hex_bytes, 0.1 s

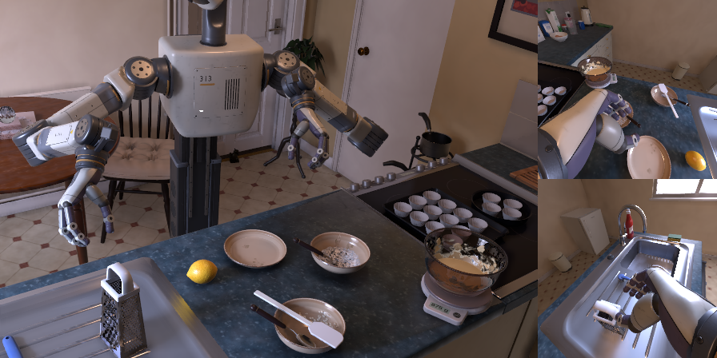R -298 699 984, 50 76 -40, -70 9 -70, 42, tips 15 18 124, 21 75 125, 3 75 125, -12 76 122, -27 78 109. L 141 673 1339, -36 77 -54, -88 -9 46, 42, tips 15 -19 124, 21 -75 125, 4 -76 125, -13 -76 122, -28 -78 110. Base. Camera 950, 4 48 87, 100 -8 0

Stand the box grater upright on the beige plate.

800800800800800800901800800800800800800800800800800800800800800800800800800800800800903800800800800800800800800800800800800800800800800800800
